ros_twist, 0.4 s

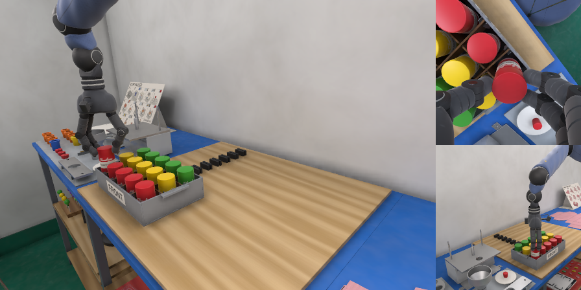R 470 198 142, 0 1 -100, -82 57 1, 36, tips 0 -30 176, 15 29 178, -15 28 178. Base. Camera 373 -635 388, 49 81 -32, 85 -53 -5

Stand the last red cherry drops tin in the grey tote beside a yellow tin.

twist: {linear: {x: 0.001, y: 0.001, z: -0.086}, angular: {x: 0.00, y: 0.00, z: 0.00}}
gripper: {position: 0.022}
thumb: {thumb_x: 0.000, thumb_y: 0.000, thumb_z: 0.000}
index: {index_x: 0.000, index_y: 0.000, index_z: 0.000}
middle: {middle_x: 0.000, middle_y: 0.000, middle_z: 0.000}
cmd_vel: {linear: {x: 0.000, y: 0.000}, angular: {z: 0.000}}
